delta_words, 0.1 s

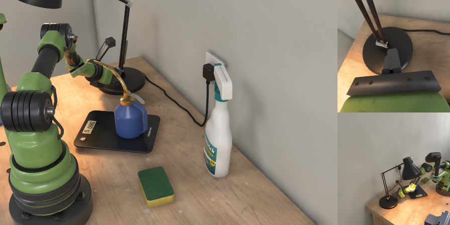R -174 632 1091, 51 53 67, 79 0 -61, 0. Camera 692, 0 58 81, 100 0 0

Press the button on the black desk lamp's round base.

R up 9 tipaway 0 open 1
